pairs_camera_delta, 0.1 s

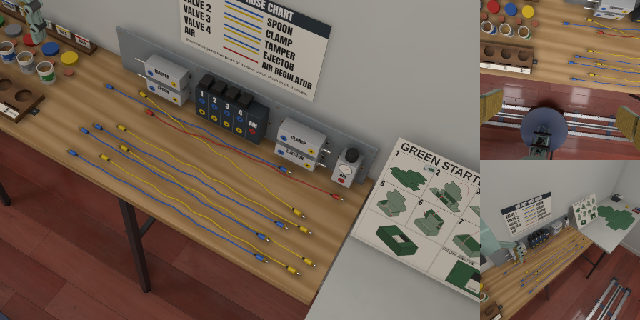R -509 -299 1163, -5 57 82, 86 44 -26, 176. Base. Camera 2098, 5 -57 -82

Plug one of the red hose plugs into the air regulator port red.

position x=+1 y=+0 z=+0 rotation rx=+0.1 ry=-0.2 rz=+0.1 grip=+1 | base forward=+0 left=-26 turn_left=+0.3
